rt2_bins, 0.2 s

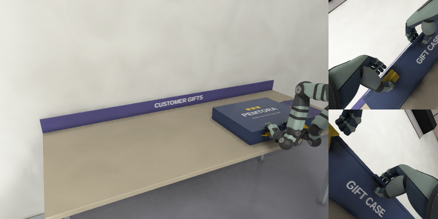R 548 13 87, 88 0 -47, 47 -1 88, 21, tips 12 23 105, 18 56 106, 3 57 106, -10 57 102. L 522 165 91, 73 -25 -64, -61 20 -77, 40, tips 13 -12 104, 17 -65 105, 3 -65 105, -10 -66 102. Base. Camera -443 1266 813, 84 -36 -40, -40 -92 -1

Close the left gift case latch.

0 128 128 128 128 128 128 235 128 128 128 128 128 128 128 128 128 128 128 128 133 128 136 130 134 128 131 128 128 128 128 128 128 128 128 128 128 128 128 128 128 128
